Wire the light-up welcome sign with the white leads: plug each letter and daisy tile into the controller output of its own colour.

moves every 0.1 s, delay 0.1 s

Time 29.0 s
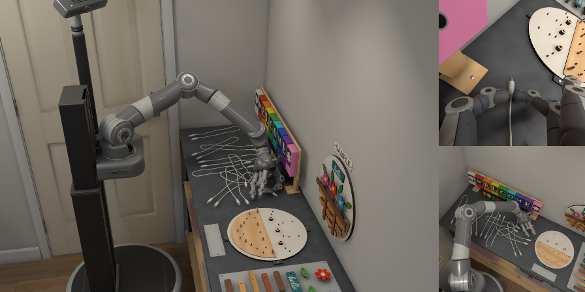C530 R565824691523578442422479441007t500482658i530608670m500513661r470599675e467724764

Rt500496500i500511492r500521487
Ri500509493r500519488
Rm500502499r500516488
Ri500505496r500509493
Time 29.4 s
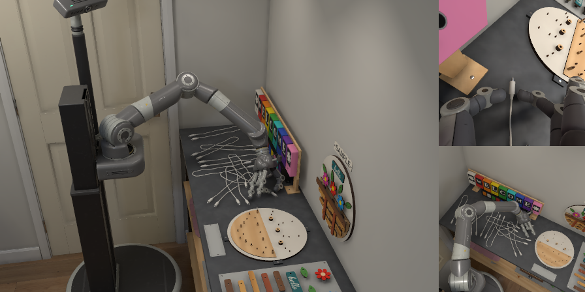C530 R565824691523578442422479441021t500477658i530616665m500521661r470617664e467724764

Ri500506495r500506495
R500499499i500505496
R500490499i500505496r500501499
R500479500i500505496
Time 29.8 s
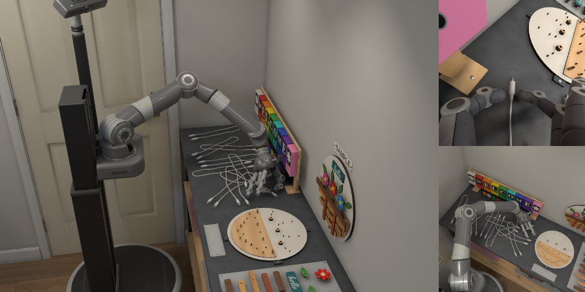C530 R565823691523578442422479441021t500476658i530619662m500521660r470624658e467724764

R499473502500499500500i500505496
R497471503500497500500
R495473508500492500500
R492476514501487499500i500502498
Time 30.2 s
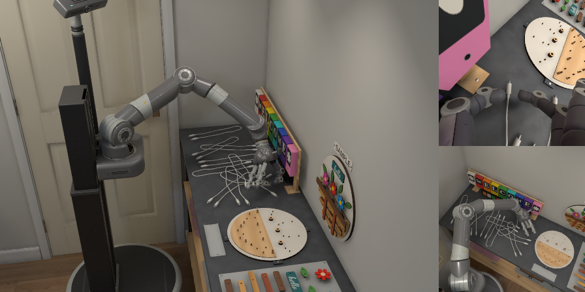C530 R564813692525578443423480439021t500476658i530623658m500521660r470624657e464716764

R488482520502481499500
R485488525502476499500
R483492528502474499500
R482494530502472499500
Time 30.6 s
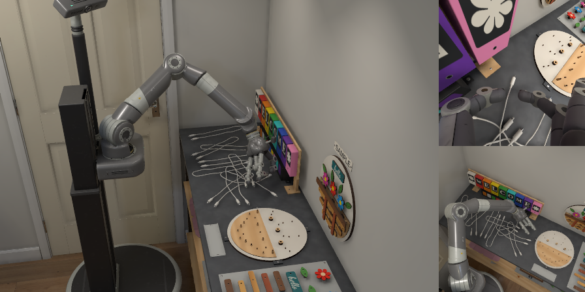C530 R560804701541579454443482420021t500476658i530623659m500521660r470624657e453698763

R482495531503472499500
R483495530504472499500
R486497527503475500500
R489499523503478500500
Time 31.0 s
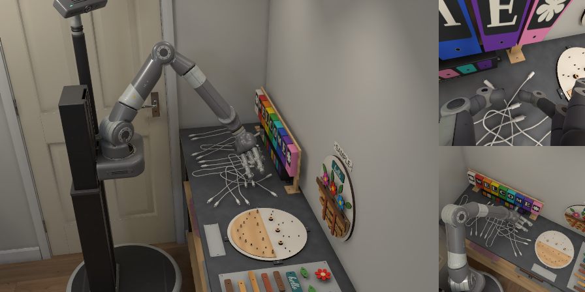C530 R552802717558579481487486402021t500476658i530623659m500521660r470624657e443676742

R494506519503482500500
R498513514502486500500
R502522510502491501500
R506529506502496501500e525515493
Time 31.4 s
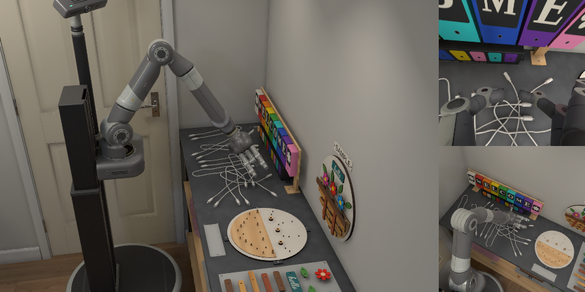C530 R549806725561579498512488401022t500476658i530623659m500521660r470624657e448674728

R506524501
R502512500
R500502499500500500500
hold
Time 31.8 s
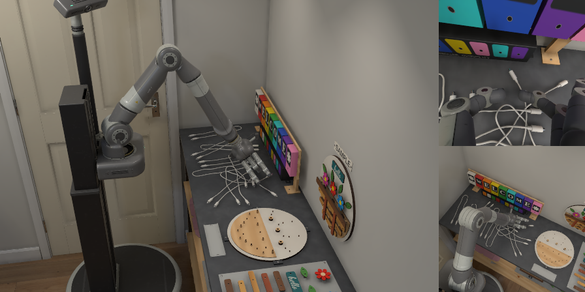C530 R551814726561579500514490402022t500476658i530623659m500521660r470624657e453677728

hold
R505503499500496500500
R512508497500489500500
R517511496500485500500e521510459
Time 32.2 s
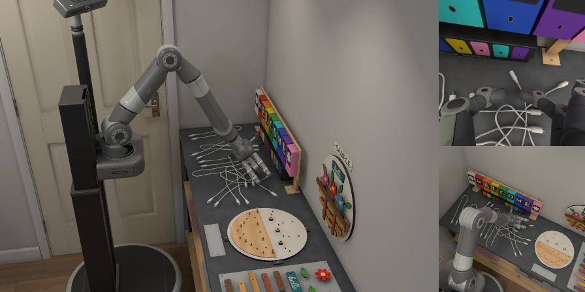C530 R553815726561579503519489402022t500476658i530623659m500521660r470624657e456679722

R518512496501485500500e521513457
R515512498501486500500e519515456
R513513497501488500500e516515459
R510513497501491500500
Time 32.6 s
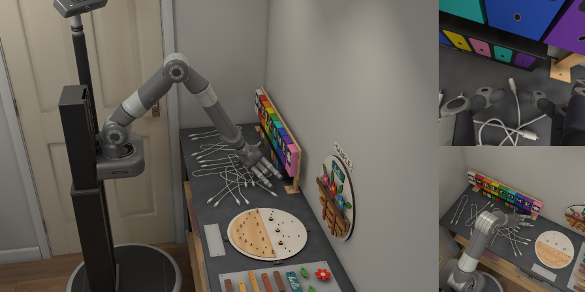C530 R560820725558580516540489409022t500476658i530623659m500521660r470624657e464685705

R506512498501494500500
R503510499500497500500
hold
hold
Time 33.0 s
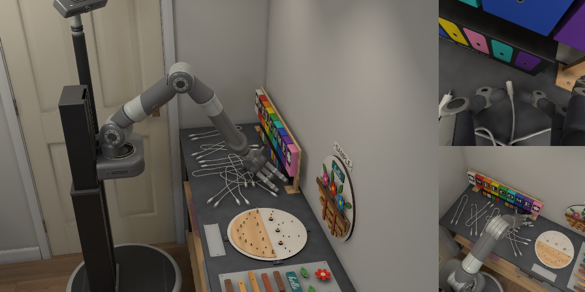C530 R562824724557580521547489412021t500477658i530623659m500521660r470624657e467689699

R499502500
hold
R499502500500500500500t500504500i500502498m500495500
hold
R499501500t500504500m500495500
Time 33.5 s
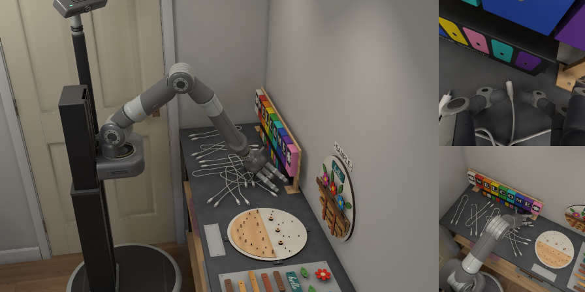C530 R562825724557579521547490412019t500478658i530623659m500521660r470624657e467689699

R500501499t500503500m500495500
Rt500503500m500495500
Rt500503500m500495500
R500501500t500504500m500495500
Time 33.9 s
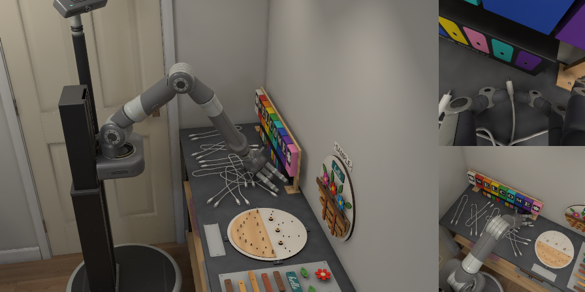C530 R562825724557579521547490412009t500482658i530622659m500514660r470624657e467689699

Rt500504500m500495500
Rt500502499i500502498m500495497
Rt500502498i500500499m500494496r500496503
R500499500t500504498i500499501m500492496r500494505
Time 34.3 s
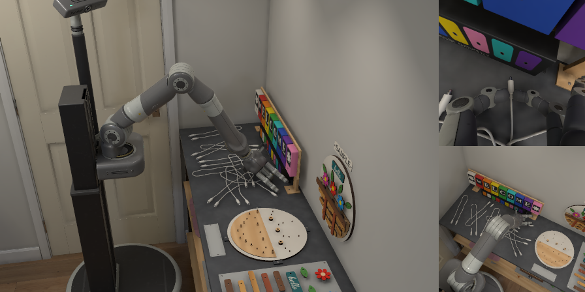C530 R562825724557579521547490412004t500484658i530622659m500511661r470624657e467689699

R500494501t500505498i500499501m500492496r500493505
R500490501t500506497m500491496r500494505
R500488500i500499501m500491495r500495504
R500488500t500507496i500497502m500490494r500495504
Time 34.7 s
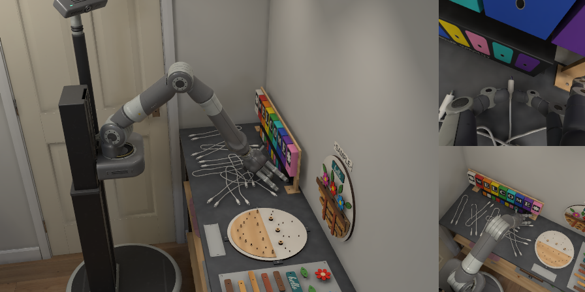C530 R562822724557579521547489412004t500483658i530620662m500511660r470617663e466687699

R500489500i500495503m500489494r500492505
R500491501t500508495i500495503m500488493r500492505
R501495500i500492505m500487493r500492505
Rt500509495i500492505m500487492r500493504
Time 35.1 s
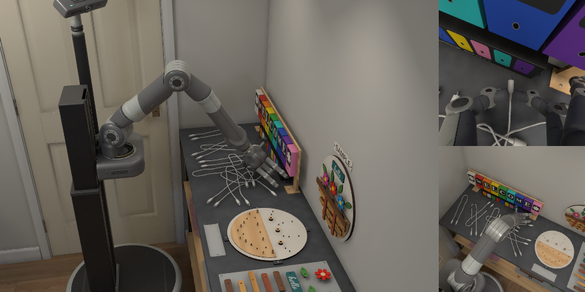C530 R562818724557579521547489412004t500483658i530614665m500511660r470609668e463685696

R500500500i500492505m500486492r500493504
Rt500510494i500492505m500485491r500493504
Ri500492505r500494503
R499499499i500492504r500495503
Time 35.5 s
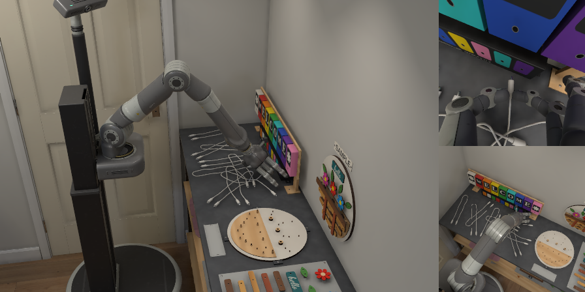C530 R562817724557579521547489412004t500483658i530605671m500511660r470601673e463685696

R492493497500504501500i500493503r500496502
R484486496499509501500
R481486498499512502500t500511493i500497501m500483490
R483491498499515503500t500513492i500499501m500481488
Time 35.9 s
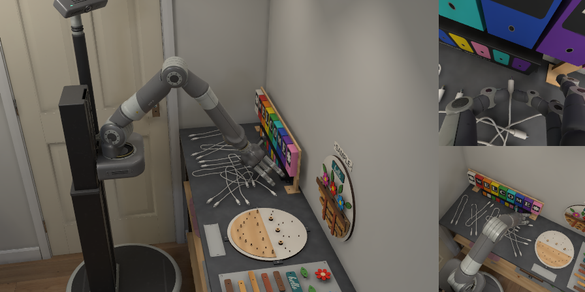C530 R558813723558580515539490408004t500483658i530596675m500511660r470596676e458679705

R491498497499516503500i500501500m500480488r500501500
R500503500499515503500t500514491i500503499m500480487r500502499
R510506502499510502500i500504498m500479486r500504498
R518507503499505501500t500515491i500504498m500478486r500504498
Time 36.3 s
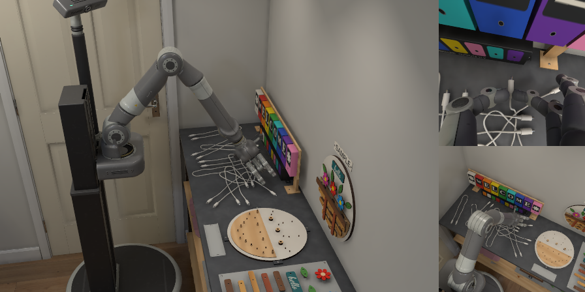C530 R554813722556583504520491403004t500483659i530597675m500510661r470597676e455677718

R522506503t500515490i500504498m500478485r500504498
R522504504t500515491i500499500m500478486r500499500
R514502503t500511493i500495502m500483490r500495502
R505500502m500484491
